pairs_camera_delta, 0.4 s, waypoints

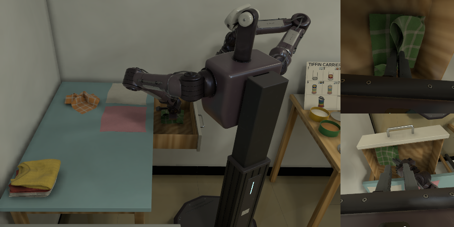R 253 -222 1712, -34 78 53, -1 56 -83, 21. L 12 9 1902, -5 28 96, 0 -96 28, 3. Base. Camera 1868, 4 -82 -57

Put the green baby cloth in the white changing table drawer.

R: position x=+0 y=+0 z=+0 | L: position x=-1 y=+29 z=-1 rotation rx=+5.2 ry=-0.1 rz=+0.5 grip=+3 | base forward=+0 left=+0 turn_left=+0.0
